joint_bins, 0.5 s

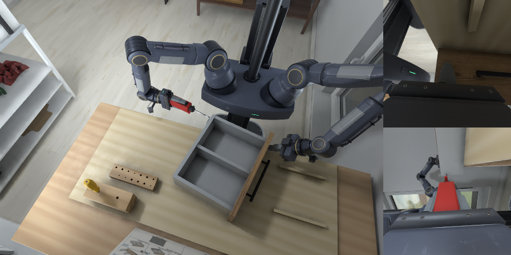R joints 50 55 -23 104 36 101 84, 232 -295 78, 11 99 3, 2 2 -100, 42. L joints 47 39 36 118 -6 43 68, 345 153 77, -15 -65 -74, 97 -23 0, 0. Torso joints 560. Base. Camera 854 -47 988, -48 -16 -86, -29 96 -2

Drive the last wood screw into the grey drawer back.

128 128 128 128 128 128 128 74 128 128 128 128 128 128 128 0 128 128 128 128
